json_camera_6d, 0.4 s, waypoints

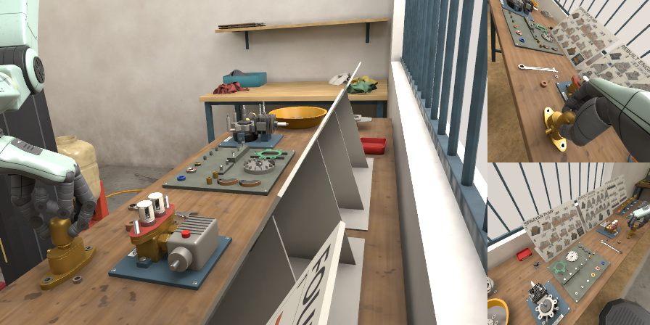R -300 104 636, 6 95 32, 96 -15 25, 23, tips 19 35 148, 31 76 150, 8 77 149, -13 51 68. Base. Camera 363, -7 -95 -32
{"arm": {"position": [-0.300, 0.104, 0.636], "rotation": [-0.289, -0.287, 0.913, 0.955, -0.151, 0.254], "gripper": 0.023, "thumb": [0.019, 0.035, 0.148], "index": [0.031, 0.076, 0.150], "middle": [0.008, 0.077, 0.149], "ring": [-0.013, 0.051, 0.068]}, "base": [0.000, 0.000, 0.000]}

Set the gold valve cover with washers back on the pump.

{"arm": {"position": [-0.302, 0.068, 0.623], "rotation": [-0.290, -0.289, 0.913, 0.955, -0.150, 0.256], "gripper": 0.008, "thumb": [0.023, 0.070, 0.134], "index": [0.028, 0.056, 0.143], "middle": [0.007, 0.060, 0.142], "ring": [-0.013, 0.051, 0.068]}, "base": [0.000, 0.000, 0.000]}
